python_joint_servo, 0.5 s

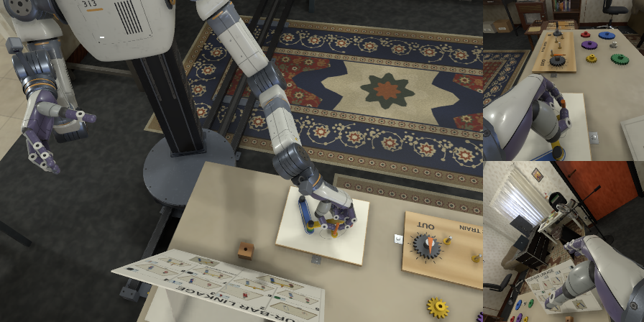R joints 31 1 -20 133 4 -83 96, 553 -35 431, 55 81 -21, 82 -57 -7, 96, tips 15 -12 123, 21 106 124, 4 106 125, -13 107 122, -28 104 102. L joints 24 28 -6 76 -9 -67 102, 656 504 70, 56 -3 -83, -5 -100 0, 0, tips 18 -35 106, 19 -54 108, 7 -45 64, -10 -42 58, -21 -41 52. Torso joints 677. Base. Camera 1022 315 949, -58 -3 -82, 9 99 -10
right.servo_j([0.534, 0.017, -0.348, 2.315, 0.062, -1.450, 1.668])
right.gripper.move(0.096)
right.move_thumb(0.015, -0.012, 0.123)
right.move_index(0.021, 0.106, 0.124)
right.move_middle(0.004, 0.106, 0.125)
right.move_ring(-0.013, 0.107, 0.122)
right.move_little(-0.028, 0.104, 0.102)
left.servo_j([0.422, 0.495, -0.098, 1.321, -0.156, -1.175, 1.777])
left.gripper.move(0.000)
left.move_thumb(0.018, -0.035, 0.106)
left.move_index(0.019, -0.054, 0.108)
left.move_middle(0.007, -0.045, 0.064)
left.move_ring(-0.010, -0.042, 0.058)
left.move_little(-0.021, -0.041, 0.052)
torso.move(0.677)
base.move(0.000, 0.000, 0.000)

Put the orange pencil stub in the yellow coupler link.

right.servo_j([0.532, 0.018, -0.348, 2.315, 0.062, -1.449, 1.668])
left.servo_j([0.416, 0.486, -0.115, 1.282, -0.173, -1.137, 1.808])
left.move_thumb(0.018, -0.038, 0.104)
left.move_index(0.019, -0.050, 0.106)
left.move_ring(-0.010, -0.041, 0.058)
